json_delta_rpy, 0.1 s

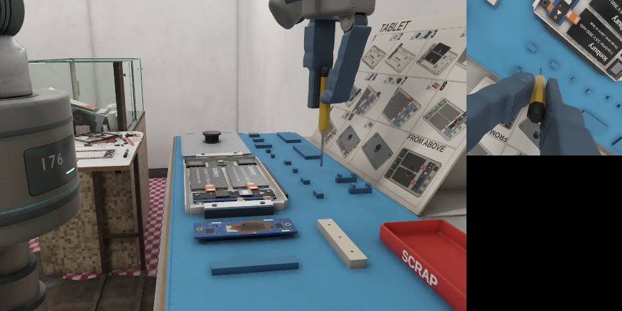R 677 -115 142, 0 0 -100, -66 75 0, 12. Base. Camera 675 -641 203, -21 94 -26, 98 22 0

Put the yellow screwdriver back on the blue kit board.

{"arm": {"position": {"x": 3.4, "y": 4.1, "z": 0.5}, "rotation": {"roll": 0.0, "pitch": 0.0, "yaw": 8.9}, "grip": 0.04}}
